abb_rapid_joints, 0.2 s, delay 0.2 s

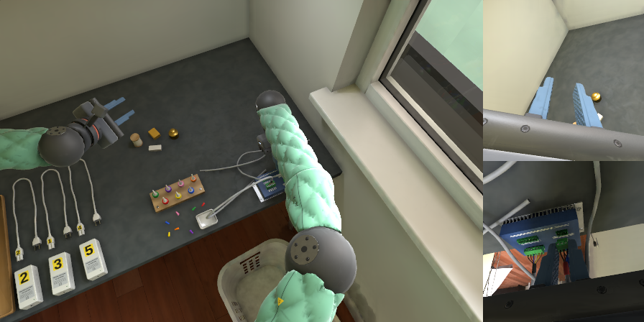R joints 102 17 -130 54 -64 100 -14, 951 -262 833, -41 -34 -85, 66 -75 -2, 15. L joints 111 49 -109 116 -146 57 38, 879 176 1062, 90 -11 -41, -38 -65 -66, 30. Torso joints 549. Camera 469 -287 1722, 45 15 -88, 29 -96 -2
T_ROB_R: MoveAbsJ [101.9,17.3,-130.5,54.4,-64.5,99.5,-14.2], vmax, fine, tool0;
T_ROB_R: g_MoveTo 14.8;
T_ROB_L: MoveAbsJ [111.3,48.8,-109.4,116.3,-146.0,56.9,38.5], vmax, fine, tool0;
T_ROB_L: g_MoveTo 29.6;
Set_torso [548.6];

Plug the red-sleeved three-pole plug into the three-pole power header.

T_ROB_R: MoveAbsJ [101.4,17.3,-130.5,54.3,-64.7,99.1,-14.1], vmax, fine, tool0;
T_ROB_R: g_MoveTo 0.0;
